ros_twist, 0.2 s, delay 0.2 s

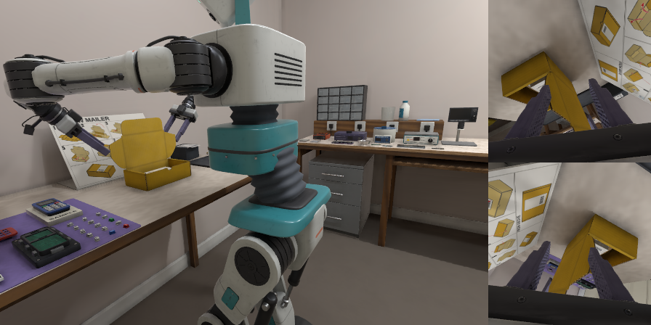R 600 -150 156, 0 70 -71, -94 -24 -24, 64. L 601 163 156, 0 -70 -71, 94 -25 25, 64. Base. Camera -343 623 300, 55 -80 -23, -83 -56 -4

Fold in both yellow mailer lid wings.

right_twist: {linear: {x: -0.076, y: 0.025, z: -0.014}, angular: {x: 0.02, y: 0.35, z: -0.37}}
right_gripper: {position: 0.064}
left_twist: {linear: {x: -0.074, y: -0.024, z: -0.014}, angular: {x: -0.05, y: 0.37, z: 0.33}}
left_gripper: {position: 0.064}
cmd_vel: {linear: {x: 0.000, y: 0.000}, angular: {z: 0.00}}
